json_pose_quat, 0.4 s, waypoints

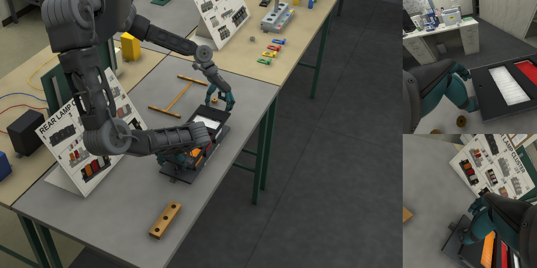R 246 -103 83, 4 20 -98, -99 15 -1, 68, tips 18 7 125, 24 90 126, 7 89 125, -10 40 64. L 339 248 84, -10 -39 -92, -98 17 4, 68, tips 13 -6 124, 22 -89 125, 7 -90 125, -10 -40 65. Base. Camera 587 -1222 1280, -15 73 -67, 98 20 0
{"right": {"position": [0.246, -0.103, 0.083], "rotation": [0.082, -0.651, 0.752, 0.064], "gripper": 0.068, "thumb": [0.018, 0.007, 0.125], "index": [0.024, 0.090, 0.126], "middle": [0.007, 0.089, 0.125], "ring": [-0.010, 0.040, 0.064]}, "left": {"position": [0.339, 0.248, 0.084], "rotation": [0.169, 0.634, -0.745, 0.116], "gripper": 0.068, "thumb": [0.013, -0.006, 0.124], "index": [0.022, -0.089, 0.125], "middle": [0.007, -0.090, 0.125], "ring": [-0.010, -0.040, 0.065]}, "base": [0.000, 0.000, 0.000]}

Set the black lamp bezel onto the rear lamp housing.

{"right": {"position": [0.244, -0.101, 0.075], "rotation": [0.082, -0.648, 0.754, 0.070], "gripper": 0.071, "thumb": [0.015, 0.004, 0.125], "middle": [0.006, 0.089, 0.125]}, "left": {"position": [0.338, 0.244, 0.075], "rotation": [0.176, 0.630, -0.747, 0.116], "gripper": 0.071, "thumb": [0.015, -0.005, 0.124], "index": [0.023, -0.090, 0.125], "middle": [0.007, -0.091, 0.125], "ring": [-0.010, -0.040, 0.064]}}
